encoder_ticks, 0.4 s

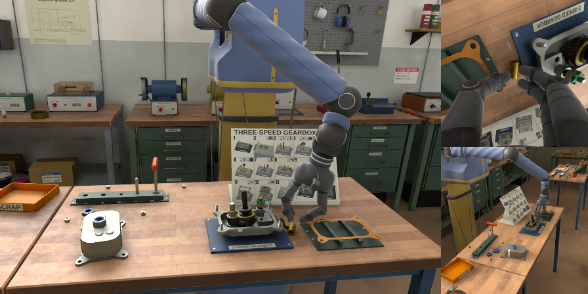R joints 91 -1 -129 71 -68 13 -87, 800 22 60, -9 -23 -97, -34 -91 24, 14, tips 0 -19 177, 15 17 178, -15 17 178. Torso joints 920. Base. Camera 1659 -272 552, -95 6 -31, 6 100 2
3082,2040,586,2859,1280,2200,1057,14,0,-19,177,15,17,178,-15,17,178,920,0,0,2048

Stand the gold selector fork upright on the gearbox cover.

3068,2042,587,2848,1279,2190,1049,15,0,-20,177,15,18,178,-15,18,178,919,0,0,2048
